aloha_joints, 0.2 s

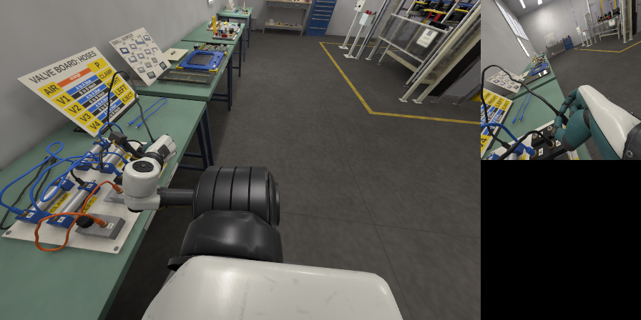R joints -6 29 129 -43 -104 137, 342 -476 168, 70 -54 -47, -58 -81 7, 2, tips 21 34 107, 19 56 108, 7 45 62, -10 43 56, -22 42 51. Torso joints 340. Base. Head -85 49. Camera 15 -76 578, 3 -66 -75, -100 -9 4
[-0.109, 0.506, 2.251, -0.745, -1.822, 2.385, 0.02, 0.021, 0.034, 0.107, 0.019, 0.056, 0.108, 0.007, 0.045, 0.062, -0.010, 0.043, 0.056, -0.022, 0.042, 0.051, 0.340, 0.000, 0.000, 0.000, -1.482, 0.853]

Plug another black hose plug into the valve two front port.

[-0.108, 0.505, 2.251, -0.746, -1.821, 2.384, 0.00, 0.021, 0.044, 0.102, 0.020, 0.047, 0.102, 0.007, 0.045, 0.062, -0.010, 0.043, 0.056, -0.021, 0.042, 0.051, 0.340, -0.001, 0.001, 0.000, -1.481, 0.853]
